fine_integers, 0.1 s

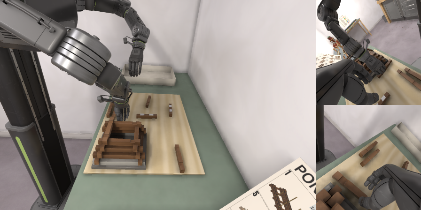R 332 4 63, 5 -24 -97, -25 94 -24, 24, tips 12 21 105, 17 58 105, 3 58 105, -11 58 103, -23 60 91. L 356 171 242, -1 1 -100, 0 100 1, 28, tips 13 -18 105, 18 -59 106, 4 -60 105, -10 -60 102, -23 -62 92. Base. Camera 557 -619 556, -7 85 -52, 99 13 8
33213,400,6290,-3931,30704,-3777,2412,1237,2101,10467,1736,5772,10549,346,5774,10535,-1053,5808,10258,-2311,5974,9149,35567,17126,24159,70,-31362,-98,2845,1264,-1845,10479,1754,-5928,10574,367,-5972,10510,-1017,-6025,10248,-2293,-6159,9151,0,0,0

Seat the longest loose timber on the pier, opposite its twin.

33137,482,5304,-4006,30627,-3752,2390,1243,2101,10471,1739,5828,10501,344,5818,10488,-1055,5802,10261,-2306,5960,9147,35526,17084,24196,54,-31359,-100,2804,1280,-1849,10481,1751,-5933,10572,370,-5948,10585,-1014,-6017,10249,-2325,-6188,9153,-11,-3,1
